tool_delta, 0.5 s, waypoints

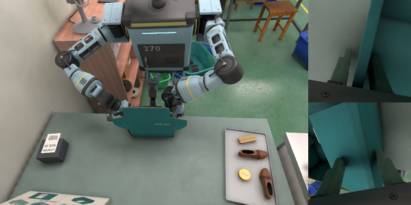R -207 856 564, 51 86 -4, -86 51 6, 50. L 31 918 536, 9 94 -32, -99 11 7, 27. Base. Camera 1280, -7 79 61, 100 9 0

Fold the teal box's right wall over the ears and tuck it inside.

R500499505489500500504 L498499509501502500500 B500500500
